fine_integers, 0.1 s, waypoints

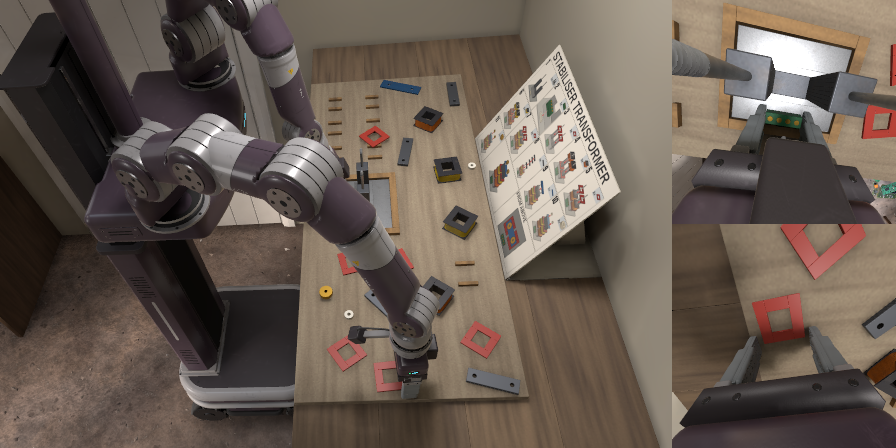R 465 -414 28, -4 0 -100, -8 100 0, 68. L 349 -2 40, 29 1 -96, 1 -100 0, 49. Base. Camera 428 -837 1007, -8 62 -78, 100 1 -9
46505,-41376,2835,1299,-31014,-2,6800,34860,-178,3973,-31024,-180,-4670,4915,0,0,0

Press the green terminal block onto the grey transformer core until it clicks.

46402,-41315,2910,1260,-30976,66,6800,34869,-188,4360,-31035,-167,-4698,3970,33,26,-10
